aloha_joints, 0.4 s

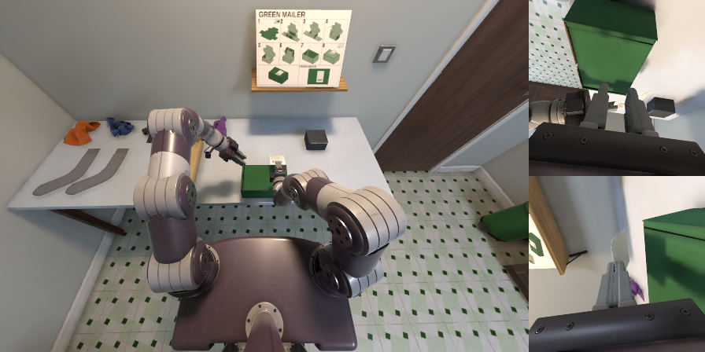R joints -24 21 96 48 26 -61 -97, 537 -68 938, 96 1 -27, -27 0 -96, 0. L joints 5 45 19 77 -134 -53 52, 528 104 984, 0 -57 -82, 100 0 0, 26. Torso joints 783. Base. Head 0 57. Camera 13 1 1645, 54 0 -84, 0 -100 0
[0.093, 0.783, 0.338, 1.337, -2.345, -0.926, 0.908, 0.28, -0.424, 0.360, 1.681, 0.838, 0.457, -1.063, -1.685, 0.00, 0.783, 0.000, 0.000, 0.000, 0.001, 0.996]

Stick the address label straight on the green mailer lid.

[0.092, 0.784, 0.338, 1.336, -2.344, -0.926, 0.908, 0.28, -0.707, 0.409, 1.634, 0.840, 0.758, -1.131, -1.750, 0.00, 0.783, 0.000, 0.000, 0.000, 0.004, 0.996]
